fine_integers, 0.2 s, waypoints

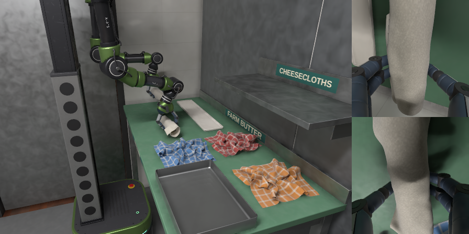R 367 -137 828, 14 0 -99, 99 1 14, 45, tips 0 -30 144, 12 32 146, -12 31 147. L 386 175 921, 29 0 -96, -96 -1 -29, 49, tips 0 32 145, 12 -35 147, -12 -33 147. Base. Camera 36 -1312 1393, 28 88 -39, 95 -31 -1
36706,-13715,82781,21436,21550,1549,4483,0,-3015,14447,1152,3238,14606,-1151,3118,14687,38629,17460,92064,-20730,20562,-3060,4913,0,3240,14516,1151,-3496,14658,-1151,-3271,14672,0,0,0

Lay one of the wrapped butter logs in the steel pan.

36694,-13692,82723,21421,21546,1518,4934,0,-3474,14552,1151,3387,14708,-1152,3366,14679,38612,17455,92141,-20724,20569,-3032,3416,0,808,13794,1151,-1474,14214,-1152,-1405,14209,16,19,3
